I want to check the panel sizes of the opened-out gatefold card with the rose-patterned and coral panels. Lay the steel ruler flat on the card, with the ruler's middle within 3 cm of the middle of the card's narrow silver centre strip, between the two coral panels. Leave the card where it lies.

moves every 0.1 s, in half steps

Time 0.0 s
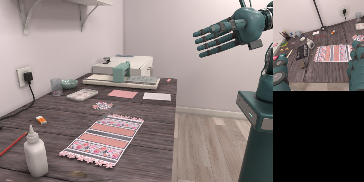C518 R551507392405531499510533594126t500424645i535574647m512574647r488574647l465574647

hold
Ri500503499l500503499
Ri500511495l500511495
Ri500517491l500517491
Ri500520489l500520489
hold
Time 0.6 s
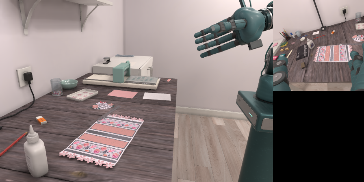C518 R551507392405531499510533594126t500424645i535592637m512574647r488574647l465592637

Ri500513490l500513490
Ri500507494l500507494
Ri500504497l500504497
Ri500505495l500505495
R489508512503498495500t500504500i500504496m500496500r500496500l500504496
R472522528509496488500t500507500m500493500r500493500
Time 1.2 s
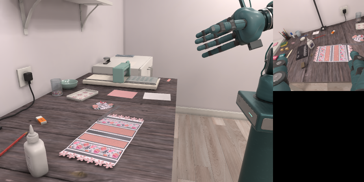C518 R550508393405532499510532594126t500424645i535601631m512573647r488573647l465601631

R451536547515492481500t500510500m500490500r500490500
R435548560519488476500t500511500m500490500r500490500
R426554570522486470500t500510499m500489499r500489499
R424558572522484470500t500508499m500489499r500489499
R424558572522482470500t500506500m500489500r500489500
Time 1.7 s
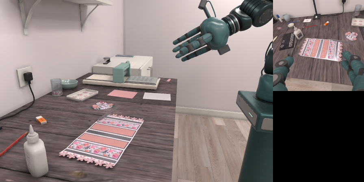C518 R535520408414552497506514599100t500438645i535602629m512556647r488556647l465602629

R424560572522480470500t500506500m500490500r500490500
R427558568523478473500t500507499m500489498r500489498
R427562566523476473500t500508499m500488493r500488493
R428560564523474475500t500509499m500488489r500488489
R428560562522474477500t500510500m500489486r500489486
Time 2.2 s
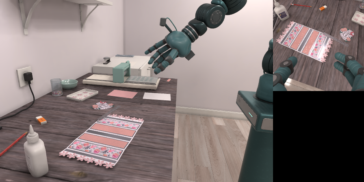C518 R516536425430571495488495599074t500446644i535602629m512539641r488539641l465602629

R431558559522472479500t500510497m500490490r500490490
R434560556522470479500t500511493m500490494r500490494
R437558552521470481500t500511490m500497498r500497498
R438558550520468485500t500510488m500497499r500497499
R441556545520468486500t500509489m500496500r500496500
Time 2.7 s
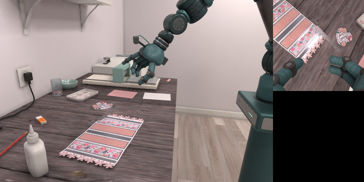C518 R500551439445584493461482590048t500462636i535602629m512528630r488528630l465602629

R444556542520466486500t500509492m500496500r500496500
R448554534519466488500t500509496
R452554533520464493500t500498503
R458552527520464495500t500505500i500497503m500494498r500494498l500497503
R462548521519464497500t500504500i500501500m500500501r500500501l500501500
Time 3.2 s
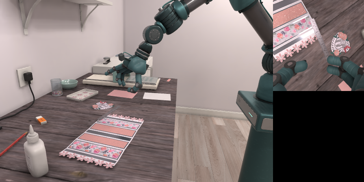C518 R488565448456589493434472570036t500469630i535602629m512523630r488523630l465602629

R466544514519466499500m500501500r500501500
R473540510518470501500i500501499l500501499
R481530503516476502500
R487524501512480503500i500501499l500501499
R492512500507486504500i500503497l500503497
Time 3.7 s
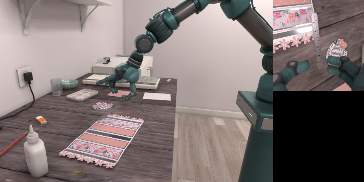C518 R481574451457590496419464547032t500473629i535600631m512524630r488524630l465600631

R498508501i500503497l500503497
hold
hold
R496502499500500498500
R484516498502500486500
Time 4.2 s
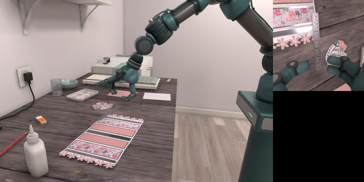C518 R481575451457590496418463544032t500474628i535600631m512524630r488524630l465600631

R472534497502500476500
R468542498504500470500
R470538496504500468500
R476532498504500468500
R480530499504500468500
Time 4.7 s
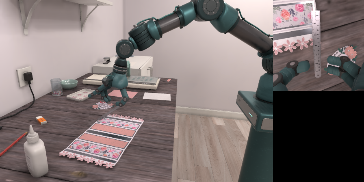C518 R475584450481598498411483543032t500474628i535600631m512524630r488524630l465600631

R486526498504500468500
R490526498502500469500
R494528499501500480500
R500528502
R500526498
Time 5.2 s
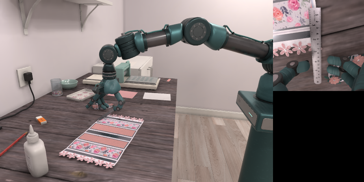C518 R473591450501600500410501543032t500474628i535600631m512524630r488524630l465600631

R500520500
R500512500
Ri500502498l500501499
Rl500502498
hold
Ri500503497m500500501r500500501
Rt500503500m500497500r500497500
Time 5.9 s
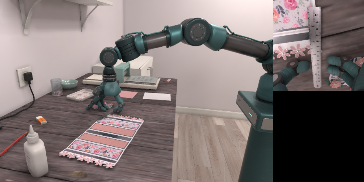C518 R473593450500600500410500543032t500474628i535600631m512524630r488524630l465601630

Rt500505500i500502498m500495500r500495500l500501499
hold
Rm500495500r500495500
Rt500503500m500496500r500496500
Rm500496500r500496500
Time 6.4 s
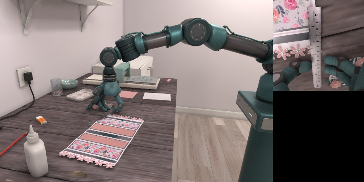C518 R473593450500600500410500543021t500478628i535600631m512517630r488517630l465602630

Rt500503500m500496500r500496500
Rt500504500m500496500r500496500
Rt500504500m500496500r500496500
Rt500504500m500496500r500496500
Rt500504500m500496500r500496500
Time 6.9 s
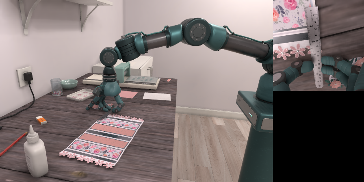C518 R473593450500600500410500543012t500482628i535600631m512512630r488512630l465602630

Rt500504500m500496500r500496500
Rt500499500m500496500r500501500
Rt500501499m500500499r500499499
Rt500503499i500499500m500499499r500498499l500498501
Rt500503499i500497503l500496504
Rt500503499i500495504m500498499r500497499l500494505
Rt500503499i500495504m500497499l500494505
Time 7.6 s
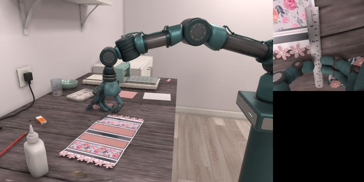C518 R472592450499600500410499543010t500483628i535599633m512511630r488512630l465600631

hold
hold
R502500499i500494504l500493505
R502492499
R502484499
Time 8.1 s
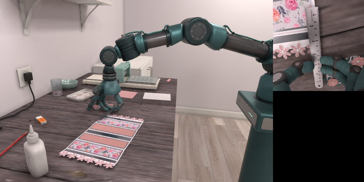C518 R473591450500600500410500543010t500483628i535594636m512510630r488511630l465595635

R502476500498498500500i500493504r500497499l500493505
R501462502497500514500i500493504l500493504
R504454501497500526500i500494504l500493504
R504464499498500522500
Ri500498502l500497502
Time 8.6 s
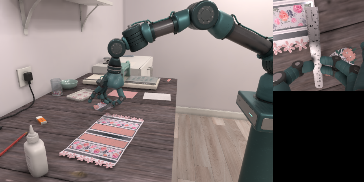C518 R473583450487599499410489543010t500483628i535586641m512510630r488511630l465587640

R500500502
hold
hold
R502492486498498510500i500501499
R504484466495498521500
R510472436492496531500
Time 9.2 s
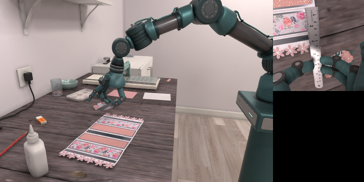C518 R473581446478597496411481542010t500483628i535586641m512510630r488511630l465585642

R511472414492494533500i500499500
R512476396495494528500
R512488388499494518500
R510500381505494505500
R509512385508494492500
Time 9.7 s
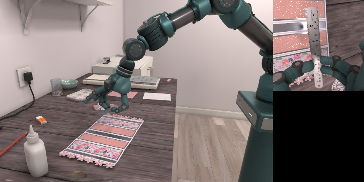C518 R475578419463593494413468537010t500483628i535585641m512510630r488511630l465585642

R503530398512496478500
R503540416516496471500
R500546442516498469500
R501540465513498474500
R499536487506500483500
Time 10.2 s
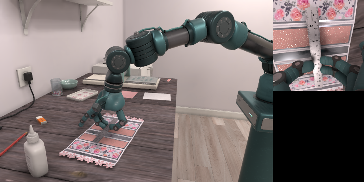C518 R476587403485599504407485532010t500483628i535585641m512510630r488511630l465585642

R501526496
R500518500
R500512500
R500508500
hold
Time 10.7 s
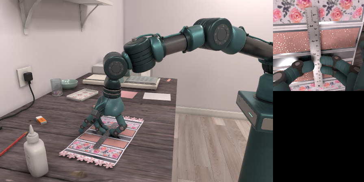C518 R476591403487599505406486533010t500483628i535585641m512510630r488511630l465585642

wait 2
Ri500502499m500499499r500499499l500502499
Rt500499500i500509495m500504500r500503500l500508495
Rt500496501i500513492m500509500r500508500l500513491
Rt500494501i500513491m500510500r500509500l500513491
Rt500494501i500510492l500511491
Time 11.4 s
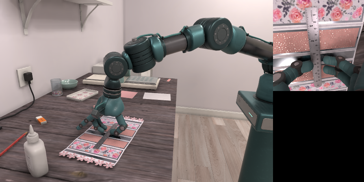C518 R476591403487599504406486533020t500480629i535598634m512518630r488518630l465598633

Rt500494500
hold
Ri500502498
Rl500502498
Rt500499500
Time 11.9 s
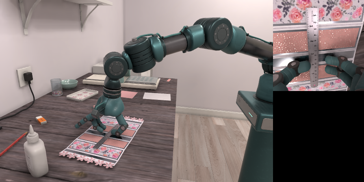C518 R476591403487599504406486533026t500475628i535602629m512520630r488520630l465598633

Rt500501500l500502498
Rt500502500
Rl500502498
hold
hold
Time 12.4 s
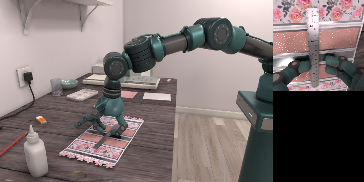C518 R476591403487599504406486533025t500477628i535603629m512520630r488520630l465596635

Rl500504496
R498500500507500504500
R498498500520500511500
R501496496529500518500
R502494499534500521500
